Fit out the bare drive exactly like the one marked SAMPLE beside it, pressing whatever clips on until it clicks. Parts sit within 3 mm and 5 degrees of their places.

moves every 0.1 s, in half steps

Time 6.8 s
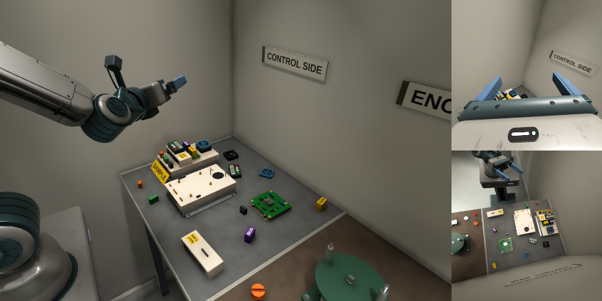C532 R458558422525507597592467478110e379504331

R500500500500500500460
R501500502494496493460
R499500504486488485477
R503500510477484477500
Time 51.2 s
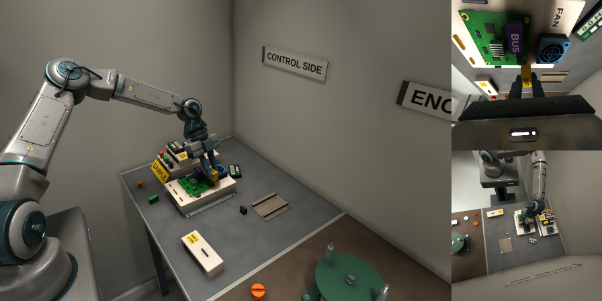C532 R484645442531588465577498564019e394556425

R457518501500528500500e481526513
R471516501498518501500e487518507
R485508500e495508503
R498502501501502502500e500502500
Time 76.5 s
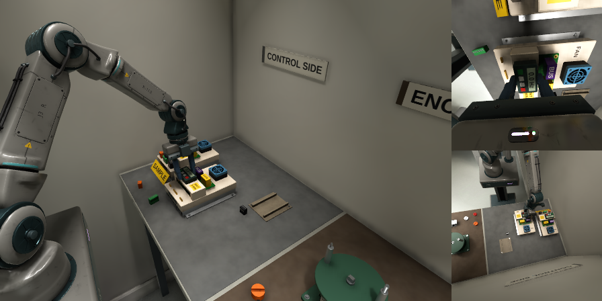C532 R461647445513598484583498555043e406533408

R500512500
R500504500
R500498500
R500496500
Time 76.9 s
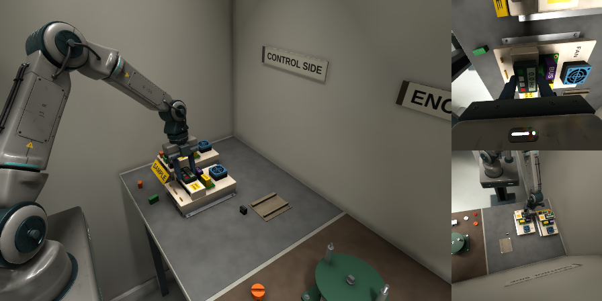C532 R461647445513598484583499555043e406533407

hold
hold
R500496500500500500510
R500496500500500500508
hold
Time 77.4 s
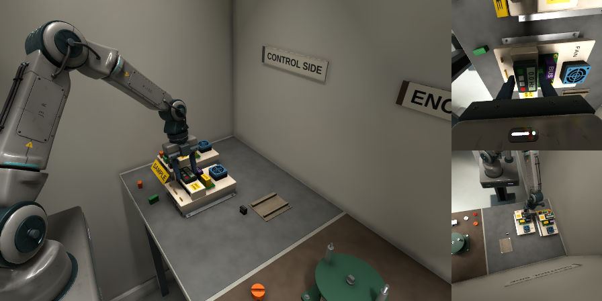C532 R461647445513598484583498555051e406532407

hold
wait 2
R500484500
R498470501500498500500
R495470503505486505500
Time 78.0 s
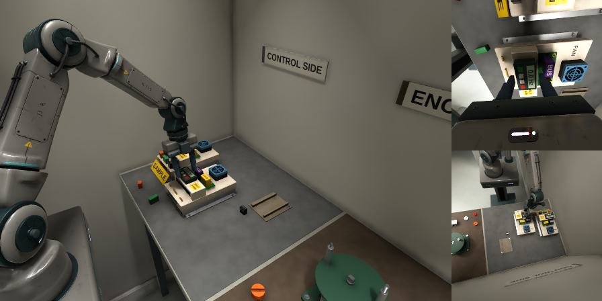C532 R461644445513598484583498556051e405531406

R491484504510474508500
R484494508513466511500
R472496512513466511484
R463496516512466513500
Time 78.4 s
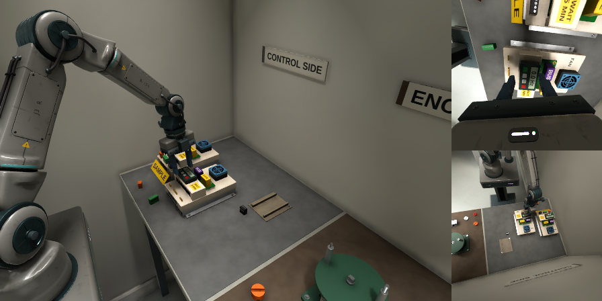C532 R458642447509599494570498572037e408526400

R457498518512466513500
R453500519510464514500
R447500518510464514500
R441504520508466514500
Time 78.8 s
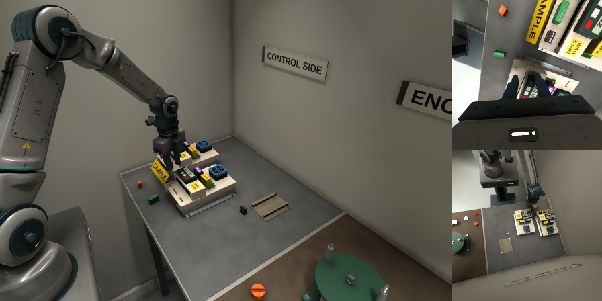C532 R449641450500600502550498586035e411523396

R439506518507466517500
R437508519507466517500
R437510519505466517500
R436514517505466517500
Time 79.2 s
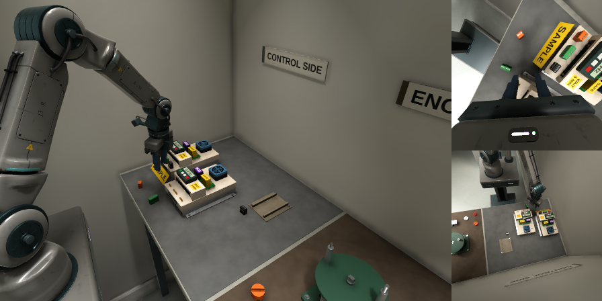C532 R436643454488599505528499596035e413523395

R436518517503466518500
R440520514502466516500
R441522513502466516500
R447526510501466518500
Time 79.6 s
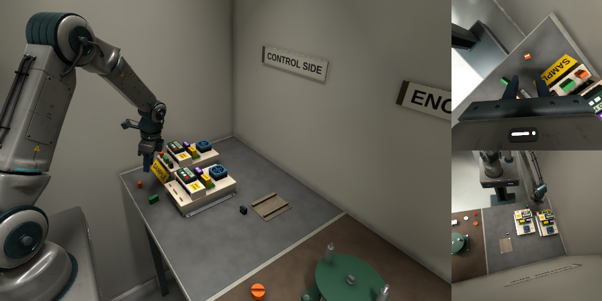C532 R423647457476597502505499600035e416527398

R455530508501466518500
R460536506498466517500
R466538505498466515500
R476542502499478511500
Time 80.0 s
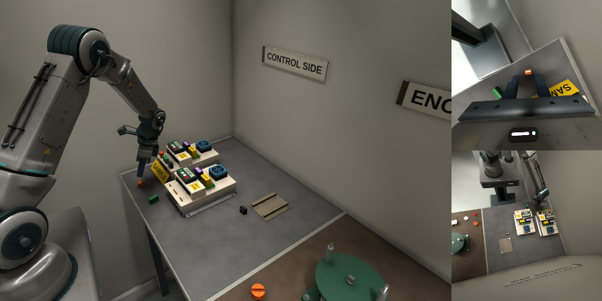C532 R415654459466594494481499598035e421534404

R488542501499490504500
R494528500
R498510501500500500500
hold
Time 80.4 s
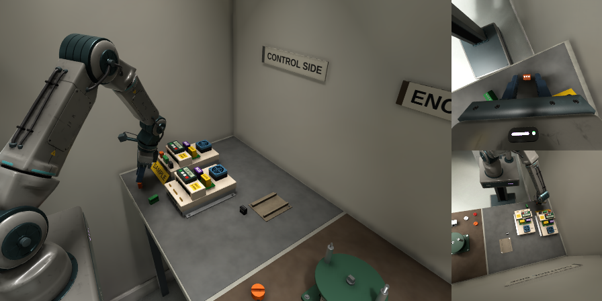C532 R413660459464593492476499597035e422538408

hold
hold
R498516499500502500500
R498530499
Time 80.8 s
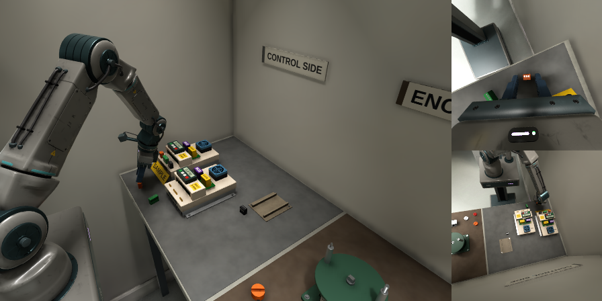C532 R413660459464593492477499597035e422538408

R496536499
R496532501
R496524499
R498516499
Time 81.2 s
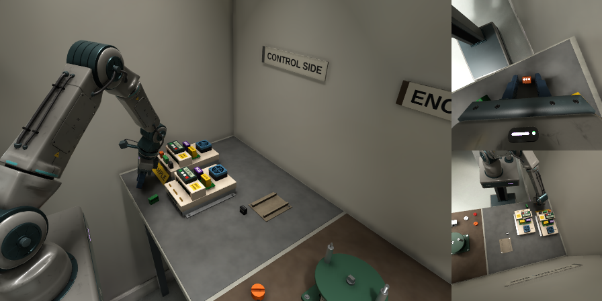C532 R412667459464593492477499597035e423543411

hold
hold
hold
R502500499500500500465
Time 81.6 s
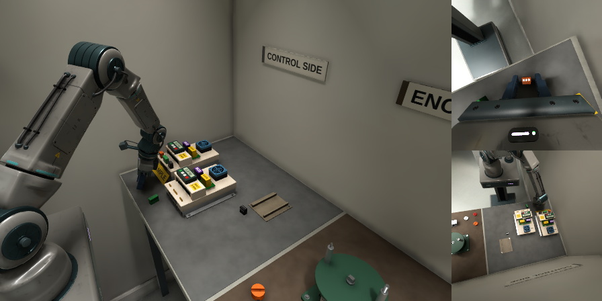C532 R412668459464593492477499597035e423543411

hold
hold
hold
R499494498
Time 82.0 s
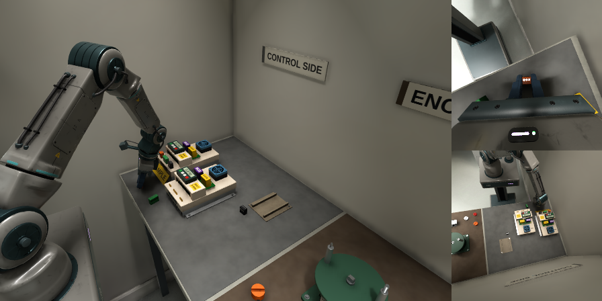C532 R412668459464593492477499597017e423543411

R498484501
R500476500500492500500
R501476498500476500500
R503480495500464500500
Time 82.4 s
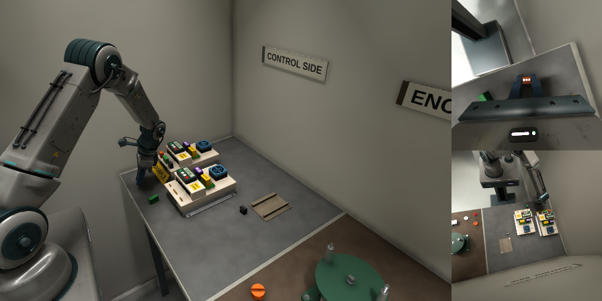C532 R412664458465593489467499595017e423541410

R503482495500460500500
R505484495500460500500
R507484494500460500500
R509484494500460500500
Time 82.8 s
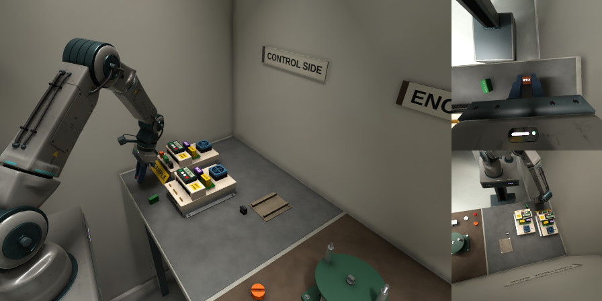C532 R413660457470593479442499582017e421541410

R511484493498460501500
R511486493498460501500
R511488493500460500500
R512488491500460500500
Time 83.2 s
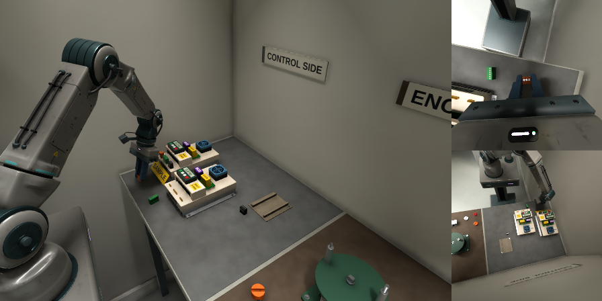C532 R415658456477593472422500562017e421541410

R514486492500460500500
R514488492500460500500
R514490492500460500500
R514490490499460498500
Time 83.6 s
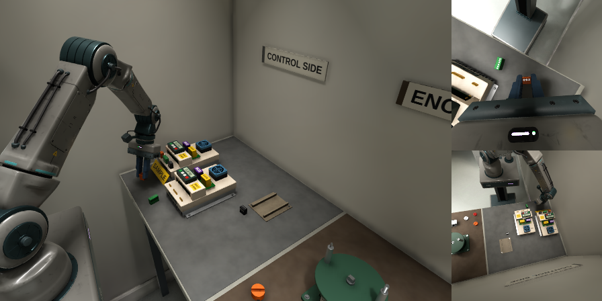C532 R418655454486593466408500538017e420540410

R516490492499460498500
R518490491500460500500
R518490491500460500500
R520490491500460500500
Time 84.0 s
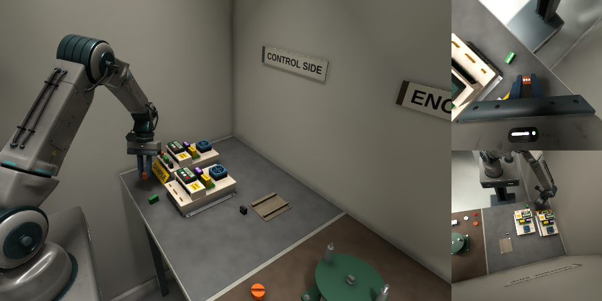C532 R422653453496593464401500511017e419539409

R518492491500460500500
R518492491500460500500
R518494491500460500500
R520494491500460500500
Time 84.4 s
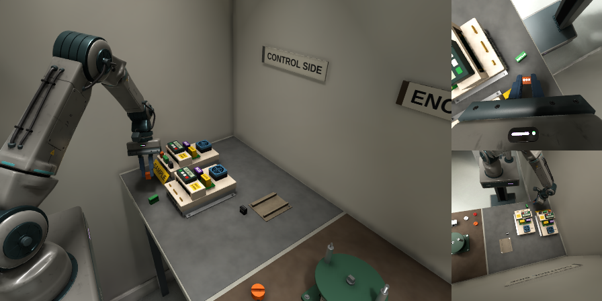C532 R425652451507593464402500483017e418537408

R521494492500462500500
R521494492500462500500
R519494493500460500500
R519494493500460500500
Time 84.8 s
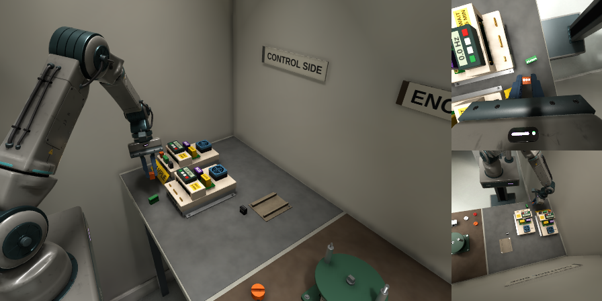C532 R430651449516593467410500456017e418535406

R521494492500460500500
R521496492500460500500
R520498491500460500500
R519496493502460499500
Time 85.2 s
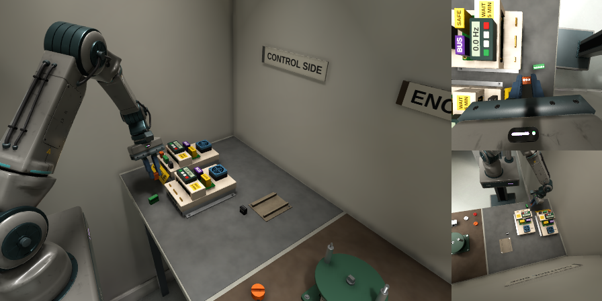C532 R434650448525593473426500433017e418532403

R519496493502460499500
R517498493499460498500
R517498493499460498500
R517498495500460500500
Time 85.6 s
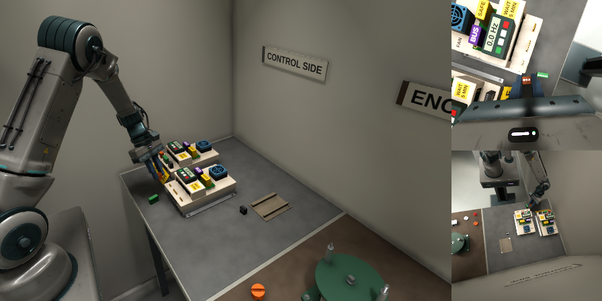C532 R437650447532593481447501415017e418529400

R517498493500460500500
R517498493500460500500
R515498494500460500500
R515500496500462500500
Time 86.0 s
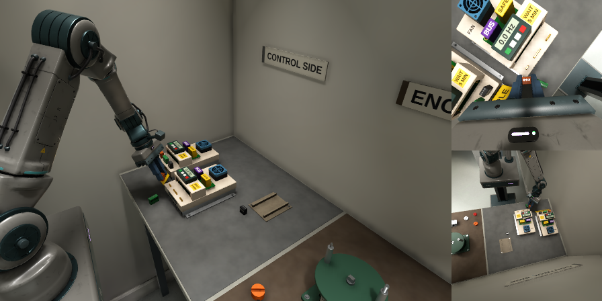C532 R440649446536593491473501404017e419526396

R515500496500462500500
R514500496500460500500
R512500497500460500500
R511500495500460500500
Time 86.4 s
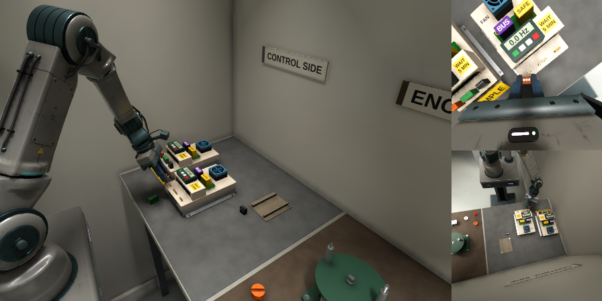C532 R443649445538593501501501400017e420524393

R510502497500460500500
R510502497500460500500
R510502497500460500500
R508500498500460500500
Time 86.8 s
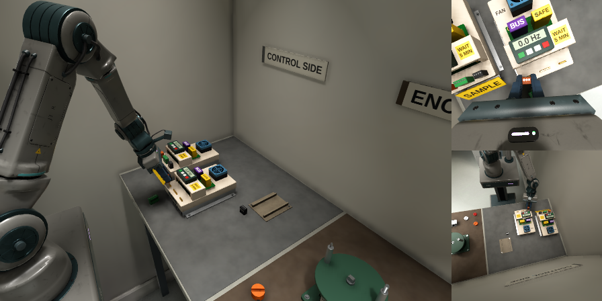C532 R445650445536592512529501404017e421522390

R506500498500460500500
R506504498501462502500
R508506498501466502500
R505506497500476500500
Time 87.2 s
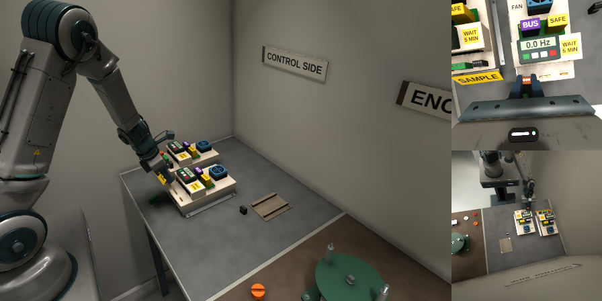C532 R447651444532593520552501415017e422521387

R501502498500488500500
R500500500
hold
hold
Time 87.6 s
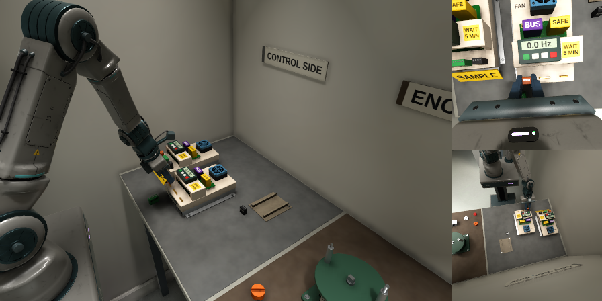C532 R447651444531593521555501416017e423521386

R498504501
R498508501502500499500
R500512500
R500514500
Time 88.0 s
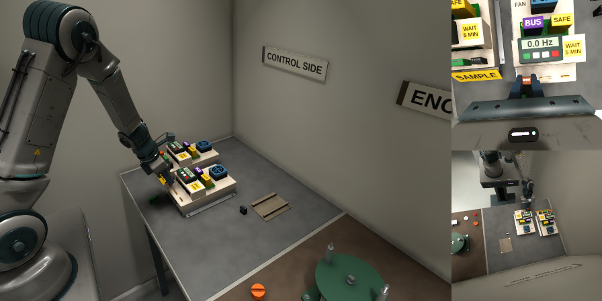C532 R446652444531592522555501416017e422521388

R500516500
R500516500
R500512500
hold
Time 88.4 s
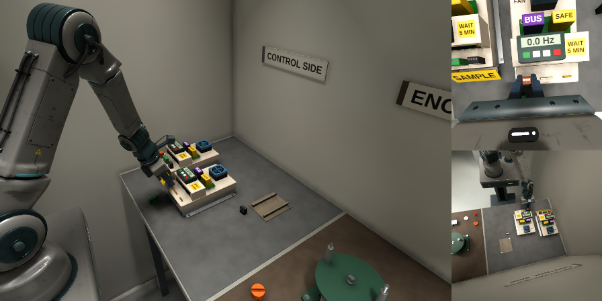C532 R446654444532592522555502416017e423523390

hold
R500512500
R500520500
R500526500
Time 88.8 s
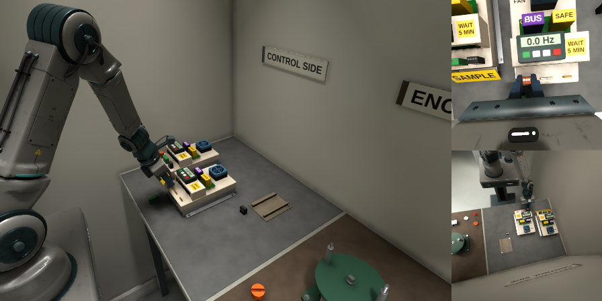C532 R446655444532592522555501416017e422523390

R500530500
hold
hold
R500522500
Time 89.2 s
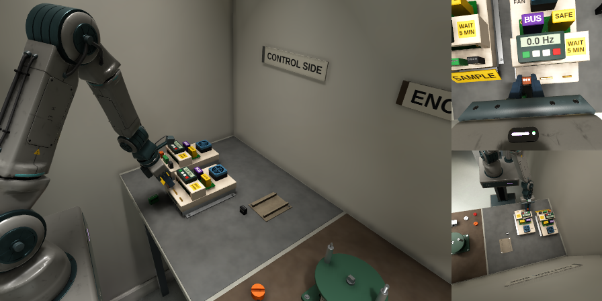C532 R446655444532592523554502416017e422523390

R500512500
R500504500
R500498500
R500496500
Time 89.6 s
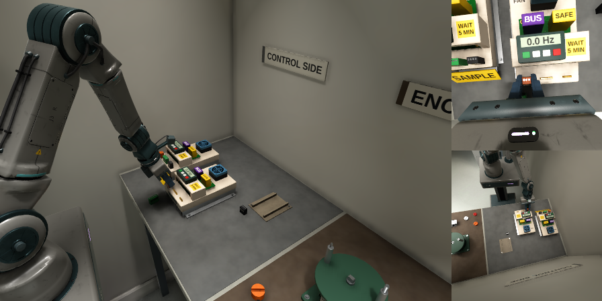C532 R447655444531592522554501416017e422523390

hold
hold
R498496501500500500510
R498496501500500500507
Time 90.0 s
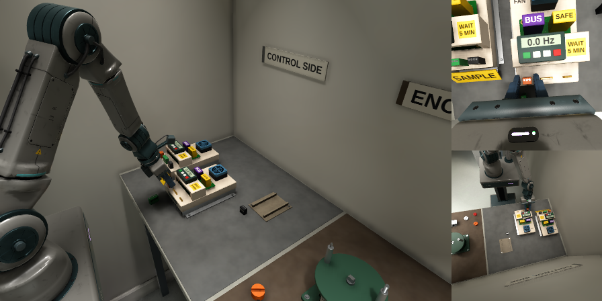C532 R446654444532592522554501416027e422523390

hold
hold
hold
hold
R500478500
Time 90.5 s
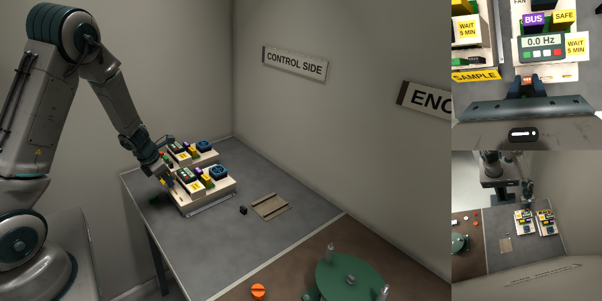C532 R446654444531592522554501416024e422522389

R500460500500502500500
R499464498497514505500
R497484495493526512500
R494496493491534519500
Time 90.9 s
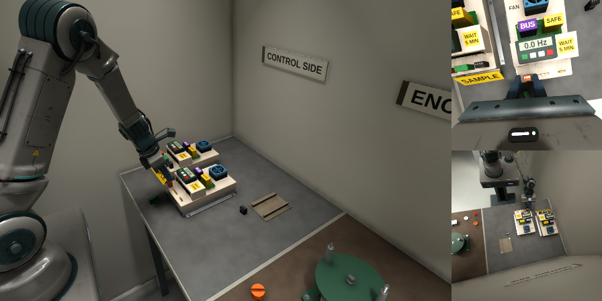C532 R446648444529594516544501410024e423520385

R490498492492534519526
R487498491494534518500
R487498491494536518500
R487498491495536520500
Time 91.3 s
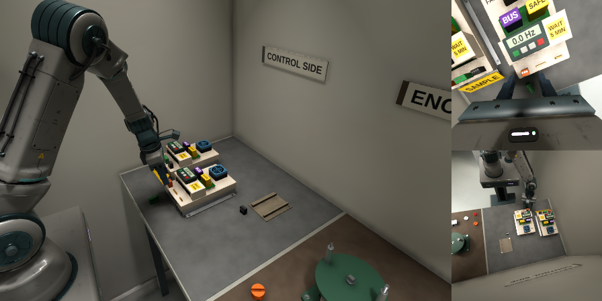C532 R444647442519598506520502402050e429521383

R485500491497536519500
R483502490497534519500
R483502490499534521500
R483502492501534520500
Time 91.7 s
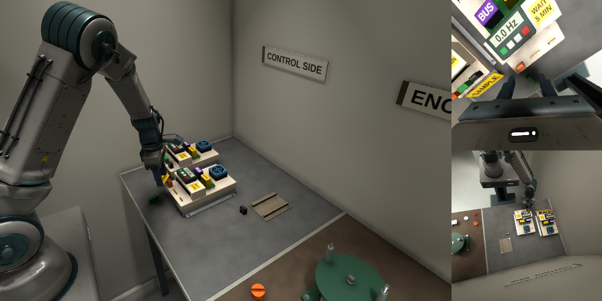C532 R440648440505600502496502400050e433523382

R483504490501536520500
R481506492501534520500
R481508492503534520500
R483508492505534519500
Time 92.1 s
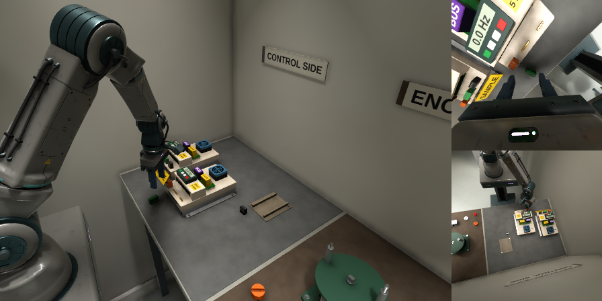C532 R437649439492600504472501404050e438524379

R481510492507536519500
R484512494507536517500
R484514496508534516500
R485516498511534518500
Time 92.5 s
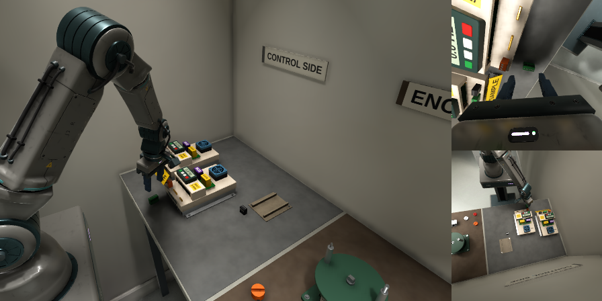C532 R433651438482598512449501414050e442525376

R489518497511534518500
R491520498510534516500
R492522500512532513500
R492530500511526511500
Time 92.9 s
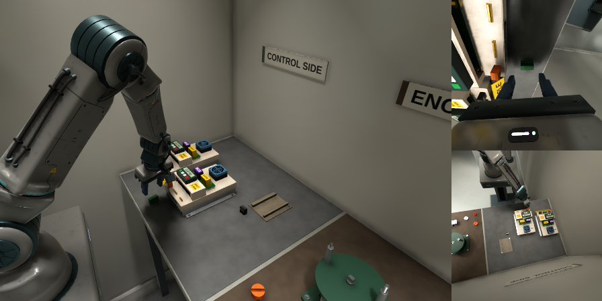C532 R432656437476594525430501428050e448528373

R496532499506518507500
R498524501503508503500
hold
hold
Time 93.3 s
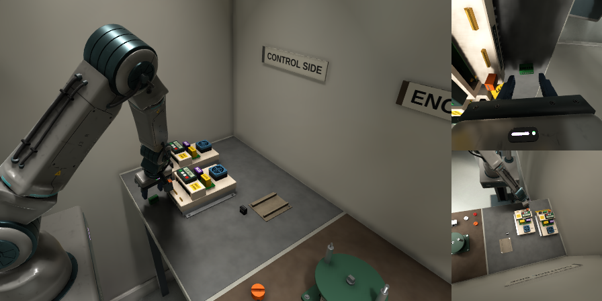C532 R431660437475593528427501432050e452532373

hold
hold
R499512502
R499526502
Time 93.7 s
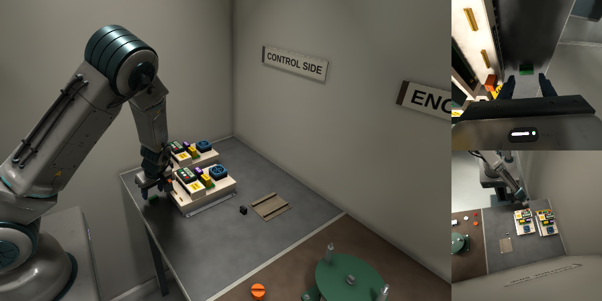C532 R431661438475593528427501432050e452532374

R497534503
R497532503
R499524502
R499516502
